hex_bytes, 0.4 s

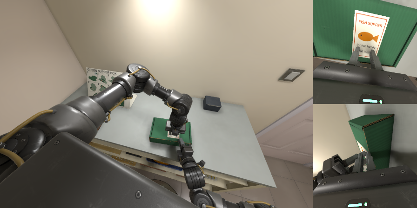R 148 625 264, -7 35 93, -8 93 -35, 10. L 112 630 314, 1 100 6, 98 0 -22, 31. Base. Camera 1575, 0 74 68, 100 0 0

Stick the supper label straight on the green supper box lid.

800800800800800800E3A7A280E801800800800B91800800800
